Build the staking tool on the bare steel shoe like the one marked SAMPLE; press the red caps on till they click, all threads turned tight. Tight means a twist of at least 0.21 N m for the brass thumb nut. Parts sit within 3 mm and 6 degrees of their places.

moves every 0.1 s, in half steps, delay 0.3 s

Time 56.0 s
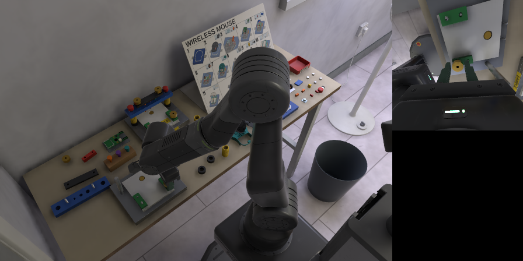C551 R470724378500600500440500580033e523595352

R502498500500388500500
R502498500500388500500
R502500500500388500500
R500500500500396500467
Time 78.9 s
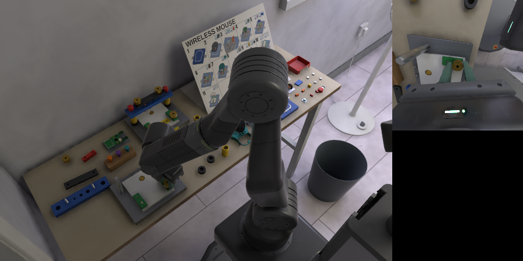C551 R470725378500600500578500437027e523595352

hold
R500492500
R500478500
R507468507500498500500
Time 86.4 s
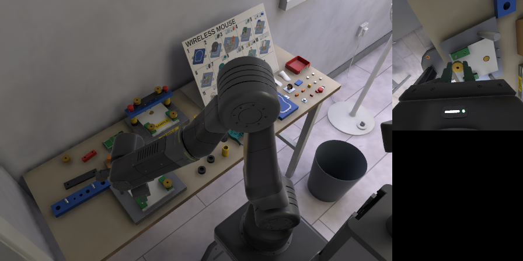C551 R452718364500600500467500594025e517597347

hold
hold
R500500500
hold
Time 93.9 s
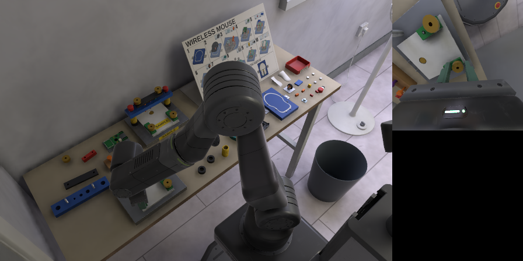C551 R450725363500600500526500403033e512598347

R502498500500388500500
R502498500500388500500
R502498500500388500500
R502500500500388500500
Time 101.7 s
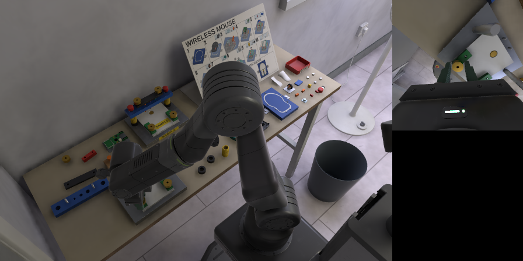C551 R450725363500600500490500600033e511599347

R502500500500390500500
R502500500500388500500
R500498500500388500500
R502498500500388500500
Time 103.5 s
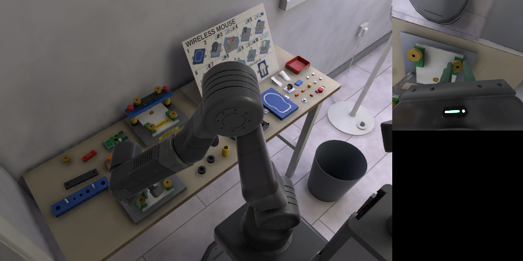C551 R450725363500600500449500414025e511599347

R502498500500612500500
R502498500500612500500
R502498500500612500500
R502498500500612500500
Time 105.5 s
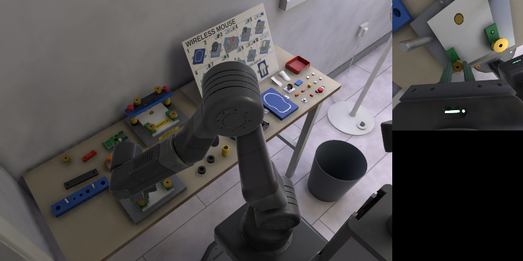C551 R450725363500600500599500514025e511599347

R502500500500612500500
R502500500500612500500
R502500500500604500510
R502500500500566500508
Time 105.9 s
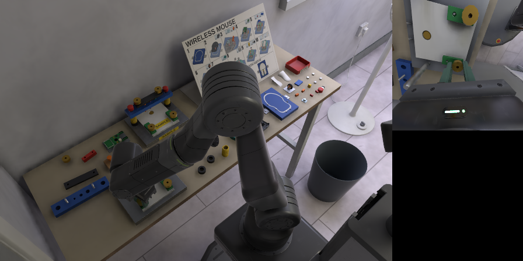C551 R450725363500600500576500435025e511599347

hold
hold
R502500500500500500500
hold
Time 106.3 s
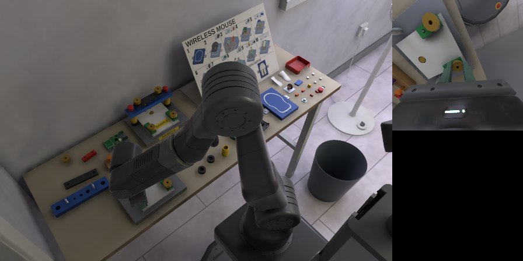C551 R450725363500600500525500403025e511599347

R502498500500492500500
R502498500500452500500
R502498500500410500500
R502498502500392500500
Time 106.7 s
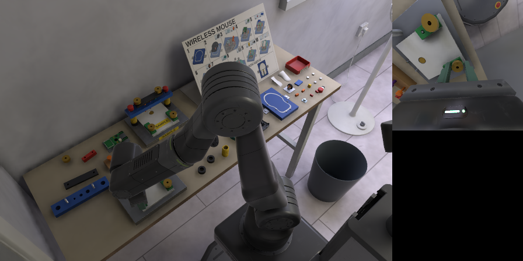C551 R450725363500600500526500403033e511599347

R502498502500390500500
R500498500500388500500
R500500500500388500500
R502500500500388500500
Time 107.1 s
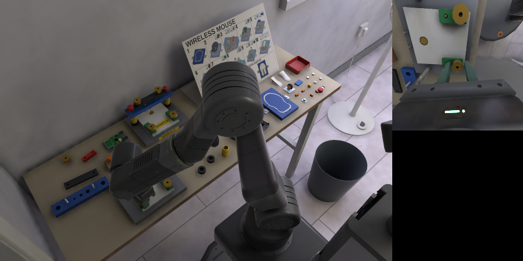C551 R450725363500600500573500431033e511599347

R502498500498388500500
R502498500498388500500
R502500502500388500500
R502500500500388500500
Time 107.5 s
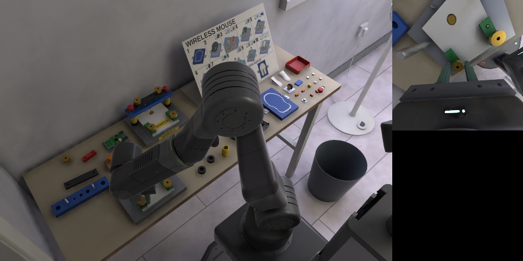C551 R450725363500600500600500508033e511599347

R502498500500388500500
R502498500500388500500
R502498500500388500500
R500500500500388500500
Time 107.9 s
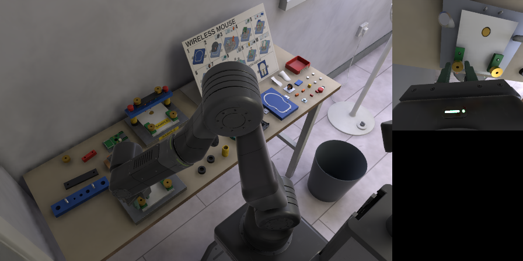C551 R450725363500600500560500580033e511599347

R502500500500388500500
R502498500500388500500
R502498502500388500500
R502498502500388500500
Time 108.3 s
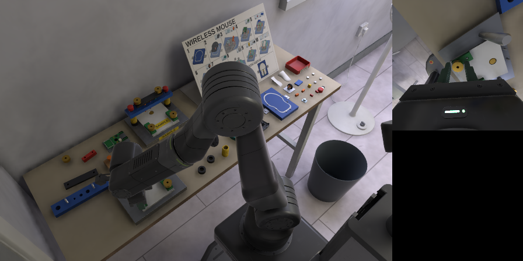C551 R450725363500600500469500595033e511599347

R502500500500388500500
R502498500500388502500
R502498500500388502500
R502498500500388500500
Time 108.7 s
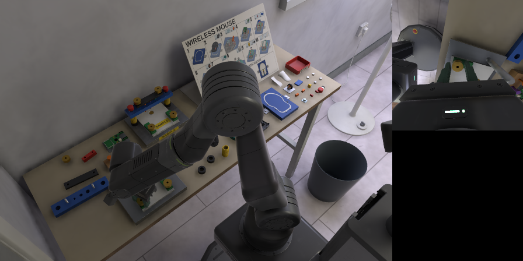C551 R450725363501600500413500549033e511599347

R500500500500388500500
R500500500500388500500
R502498502500396500467
R502498500500436500500
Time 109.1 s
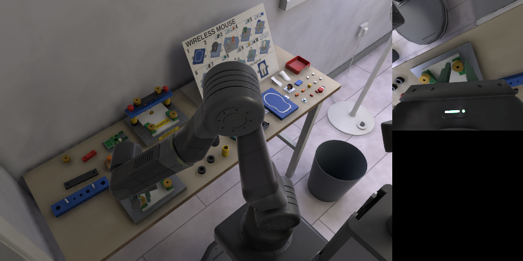C551 R450725363500600500409500458033e511599347

R502500500500478500500
hold
hold
hold
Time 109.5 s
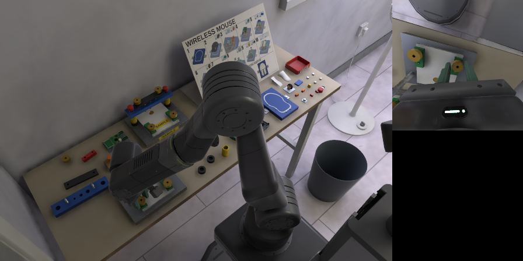C551 R450725363500600500449500414027e511599347

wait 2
R502500500500546500500
R502500500500594500500
R502500500500612500500
R502500500500612500500
R502500500500612500500
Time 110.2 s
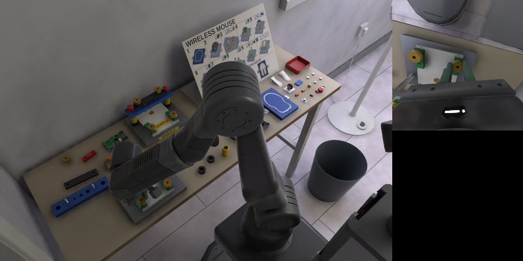C551 R450725363500600500438500421025e511599347

R502500500500612500500
R502500500500612500500
R502500500500612500500
R502500500500612500500
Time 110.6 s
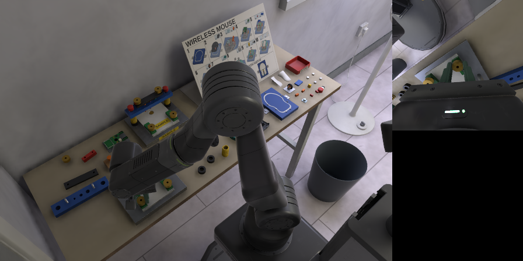C551 R450725363500600500400500494025e511599347

R502500500500612500500
R502500500502612500500
R502500500502612500500
R502500500500612500500
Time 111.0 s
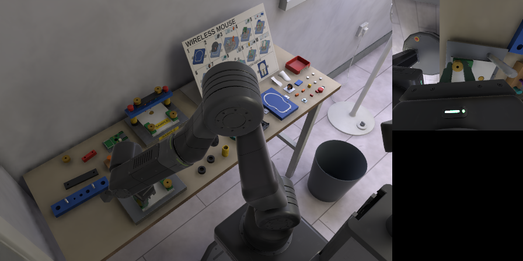C551 R450725363500600500429500571025e511599347

R502500500500612500500
R502500500500612500500
R502500500500612500500
R502500500500612500500
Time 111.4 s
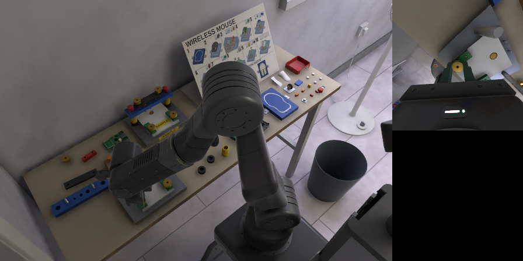C551 R450725363500600500506500600025e511599347

R502500500500612500500
R502500500500612500500
R502500500500612500500
R502500500500612500500
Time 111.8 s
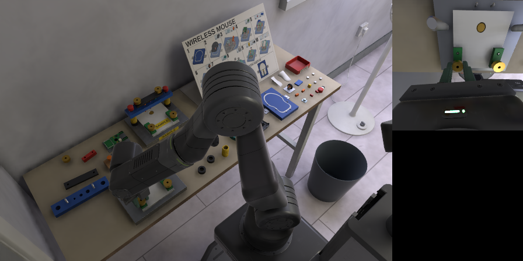C551 R450725363500600500572500570025e511599347

R502500500500612500500
R502500500500612500500
R502500500500612500500
R502500500500612500500
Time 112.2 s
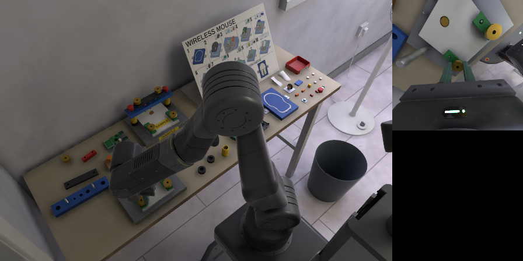C551 R450725363500600500598500482025e511599347

R502500500500604500510
R502500500500566500508
hold
hold
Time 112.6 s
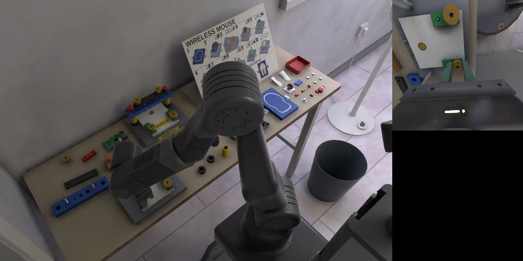C551 R450725363500600500552500415025e511599347

R500500500500492500500
R500500500500452500500
R502498500500410500500
R502498500500392500500
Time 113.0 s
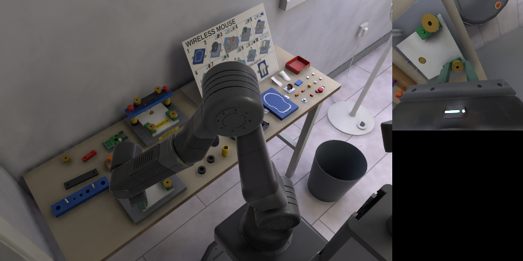C551 R450725363500600500525500403033e511599347

R502498500500390500500
R502500502500388500500
R502500502500388500500
R502500500500388500500
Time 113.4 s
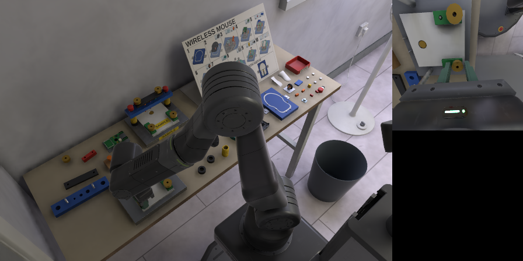C551 R450725363500600500565500424033e511599347

R502498500500388500500
R502498500500388500500
R500500500500388500500
R500500500500388500500
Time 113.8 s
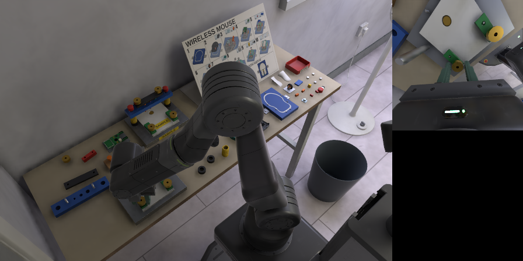C551 R450725363500600500600500509033e511599347

R502498500500388500500
R502498500500388500500
R502500502500388500500
R502500502500388500500
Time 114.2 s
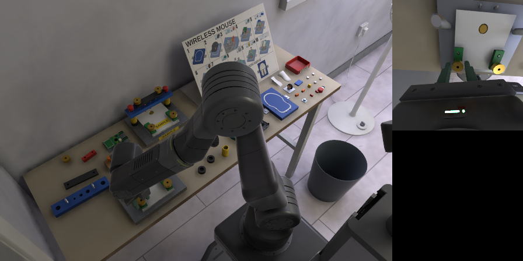C551 R450725363500600500559500580033e511599347

R502498500500388500500
R502498500500388500500
R502500500500388500500
R502500500500388500500
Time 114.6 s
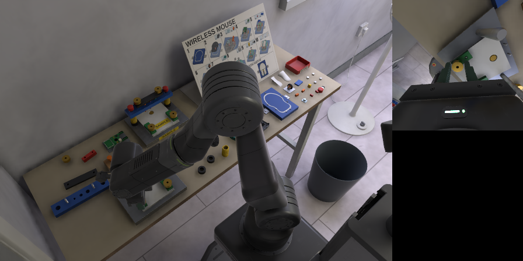C551 R450725363500600500490500599033e511599347

R500498500500388500500
R500498500500388500500
R502500500500388500500
R502500500500388500500
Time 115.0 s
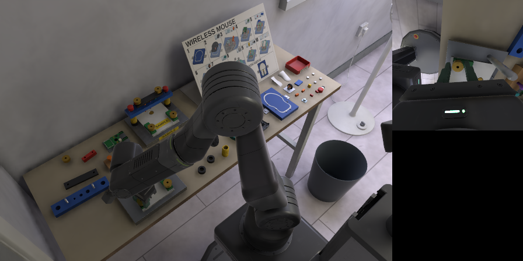C551 R450725363500600500419500558033e511599347

R502498502500388502500
R502498502500388502500
R502500500500396500467
R502500500500436500500
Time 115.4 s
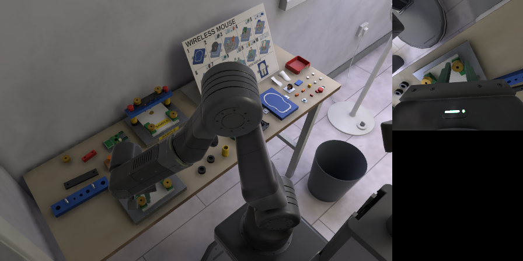C551 R450725363500600500403500478033e511599347

R502498500500478500500
R502498500
hold
hold
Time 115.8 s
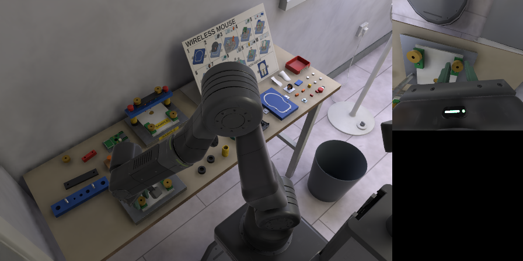C551 R450725363500600500448500414033e511599347

hold
hold
R502500500500548500500
R502500500500596500500
R502500500500612500500
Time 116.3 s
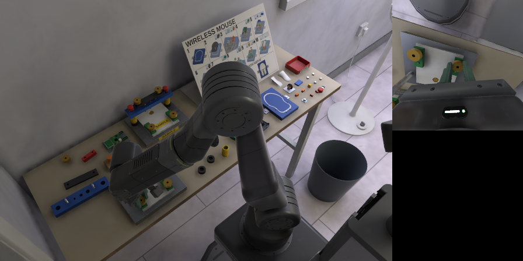C551 R450725363500600500449500414025e511599347

R502500500500612500500
R502500500500614500500
R502500500500614500500
R502500500500614500500
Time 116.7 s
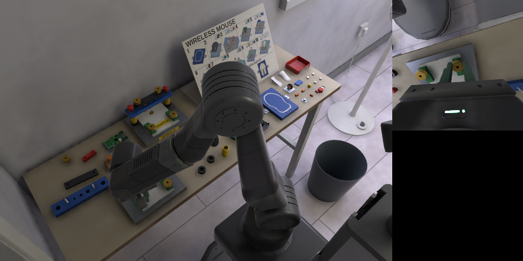C551 R450725363500600500407500464025e511599347

R502500500500614500500
R502500500500614500500
R502500500500614500500
R502500500500614500500
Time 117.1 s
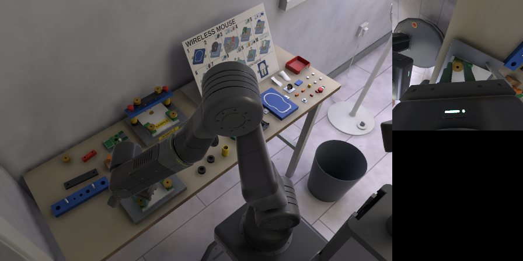C551 R450725363500600500407500537025e511599347

R502500500500614500500
R502500500500614500500
R502500500500614500500
R502500500500614500500
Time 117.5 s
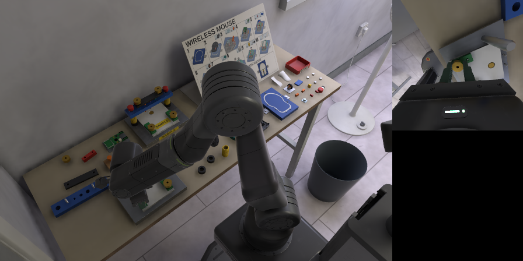C551 R450725363500600500478500598025e511599347

R502500500500614500500
R502500500500614500500
R502500500500614500500
R502500500500614500500
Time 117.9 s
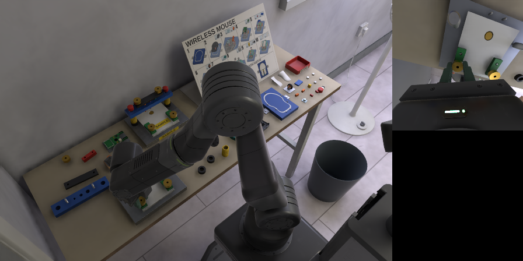C551 R450725363500600500559500580025e511599347

R502500500500606500510
R502500500500566500508
R502500500500524500500
hold
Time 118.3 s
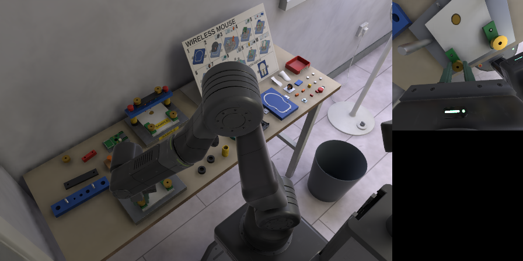C551 R450725363500600500600500508025e511599347

hold
hold
R502500500500492500500
R502500500500456500500
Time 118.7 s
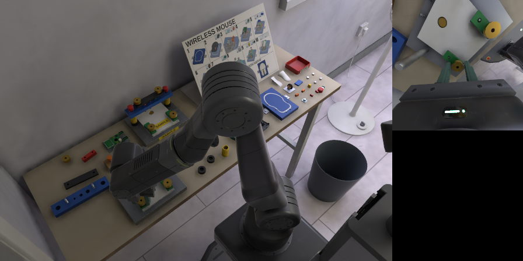C551 R450725363500600500599500488033e511599347

R500498500500418500500
R500498500500400500500
R502498500500396500500
R502500500500396500500
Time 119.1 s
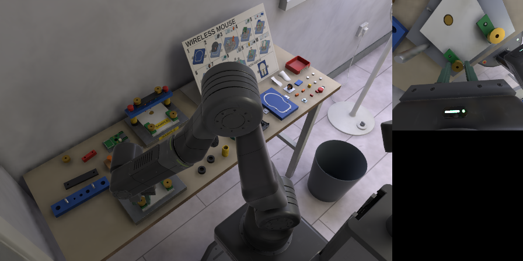C551 R450726363500600500600500502033e511599347

R502500500500396500500
R502500500500396500500
R502498502500404500467
R502498502500440500500
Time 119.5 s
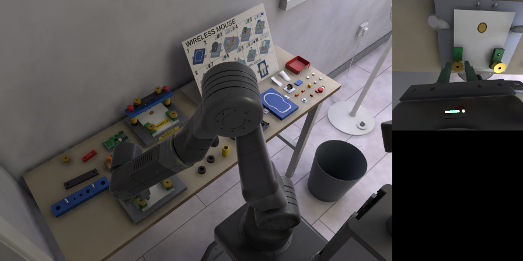C551 R450726363500600500563500578033e511599347

R502498500500478500500
hold
hold
hold
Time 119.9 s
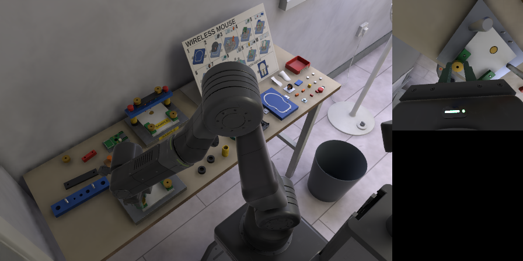C551 R450725363500600500513500599029e511599347

R502500500500530500500
R502500500500558500500
R502500500500568500500
R502500500500568500500
R502500500500558500500
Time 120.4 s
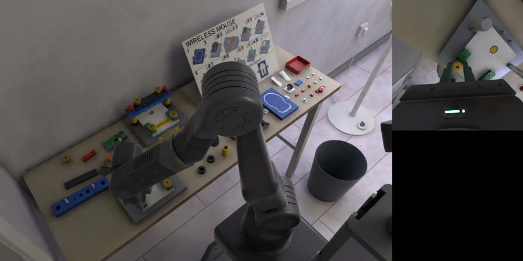C551 R450725363500600500514500599025e511599347

R502500500500546500500
R502500500500540500500
R502500500500540500500
R502500500500540500500
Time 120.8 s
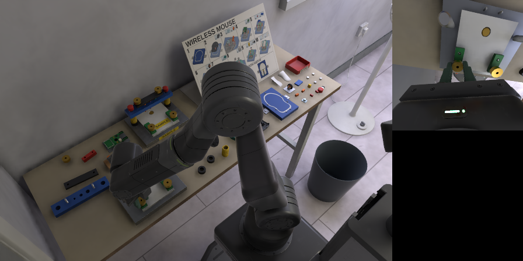C551 R450726363500600500563500577025e511599347

R502500500500540500500
R502500500500540500500
R502500500500540500500
R502500500500540500500
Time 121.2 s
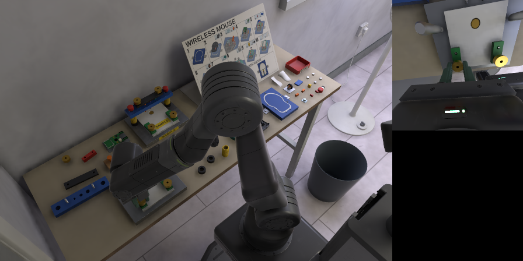C551 R450726363500600500582500558025e511599347

R502500500500540500500
R502500500500542500500
R502498500500542500500
R502498500500542500500
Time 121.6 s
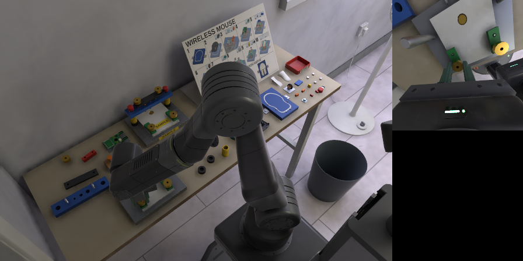C551 R450726363500600500596500527025e511599347

R502498500500542500500
R502498500500532500500
R502498500500522500500
R502498500500518500500
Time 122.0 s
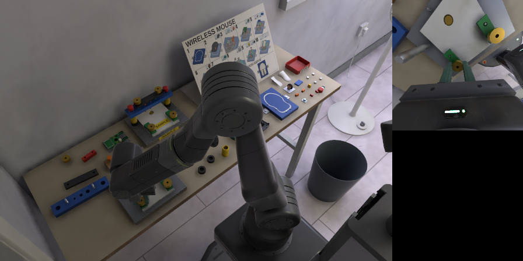C551 R450726363500600500600500498025e511599347

R502498500500518500500
R502498500500518500500
R502500502500518500500
hold
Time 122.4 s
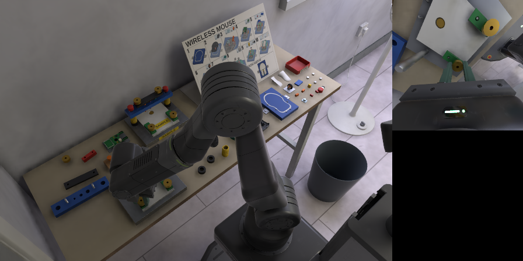C551 R450726363500600500598500482025e511599347

hold
R502500500500504500510
hold
hold
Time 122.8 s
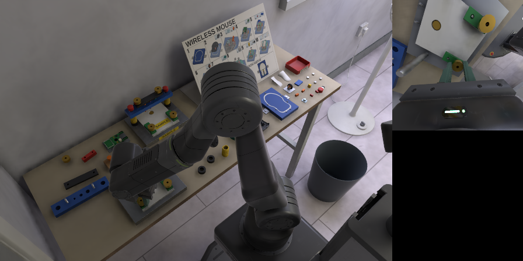C551 R450726363500600500596500473026e511599347

hold
R502496502
R502482502
R500470504
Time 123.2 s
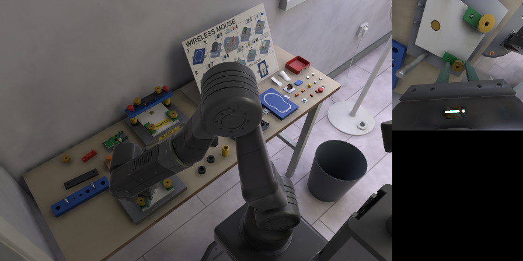C551 R450726363500600500596500472036e511599347

R496466518500502502500
R490468539500504502494
R474478570500512500500
R459490596500520498500
